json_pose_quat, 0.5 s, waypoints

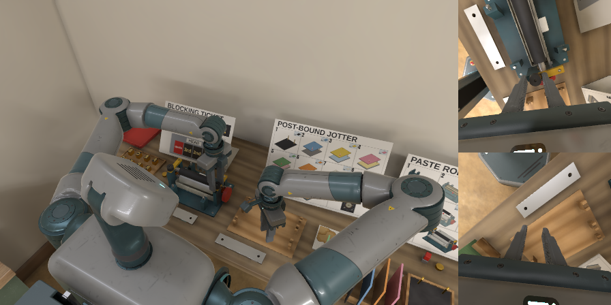R 434 -139 85, 0 0 -100, 71 71 0, 34. L 522 100 119, -1 0 -100, 98 -19 -1, 35. Base. Camera -123 -306 992, 64 35 -68, 46 -89 -2
{"right": {"position": [0.434, -0.139, 0.085], "rotation": [0.001, 0.382, 0.924, 0.000], "gripper": 0.034}, "left": {"position": [0.522, 0.100, 0.119], "rotation": [0.002, -0.771, -0.636, 0.002], "gripper": 0.035}, "base": [0.000, 0.000, 0.000]}

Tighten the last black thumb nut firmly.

{"right": {"rotation": [0.001, 0.382, 0.924, -0.001]}, "left": {"position": [0.522, 0.100, 0.118], "rotation": [0.003, -0.925, -0.379, 0.001], "gripper": 0.015}}
